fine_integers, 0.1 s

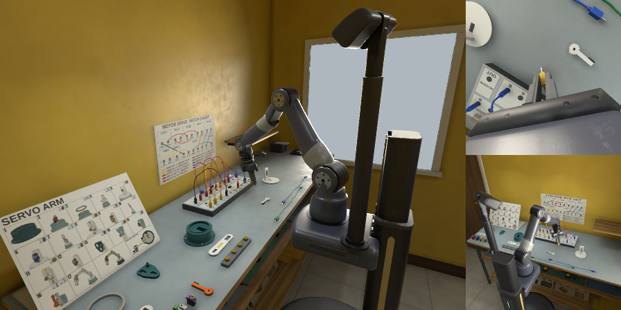R 475 -165 79, -17 -20 -96, -74 67 -1, 11. Base. Camera -106 1036 606, 49 -83 -27, -87 -50 -3
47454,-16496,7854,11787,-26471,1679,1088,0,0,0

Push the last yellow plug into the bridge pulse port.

49547,-13864,8814,11643,-29191,84,11,-3,20,1
